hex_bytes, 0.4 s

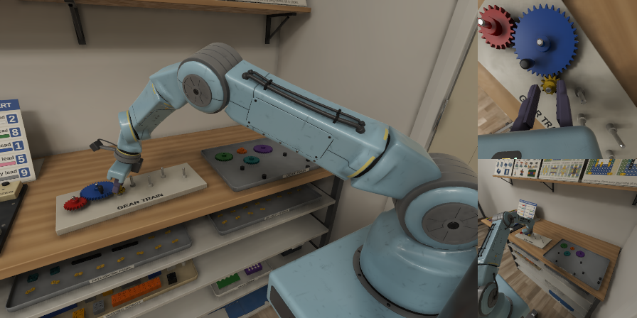R -349 400 621, -39 92 -3, -8 0 100, 28. Camera 455, 1 45 89, 100 -1 0

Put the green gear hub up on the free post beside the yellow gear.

7FC8706877E17FC84F9D8
